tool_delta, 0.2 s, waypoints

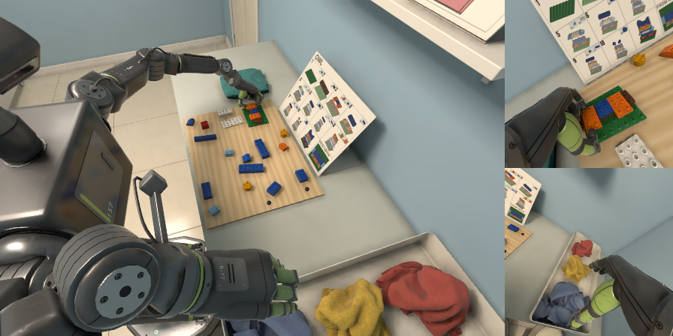R -21 406 86, 0 100 0, 99 0 16, 96, tips 15 -12 123, 21 106 124, 4 106 125, -13 107 122, -28 104 102. L -29 781 938, 3 98 -19, -97 -1 -25, 27, tips 16 -18 107, 16 -75 108, 6 -45 63, -10 -43 56, -22 -42 51. Base. Camera 820, -2 80 60, 100 3 0

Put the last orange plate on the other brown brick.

R500500500 L501499501500501501485t500488496i502513496m500500500r500501500l501501501 B500500500
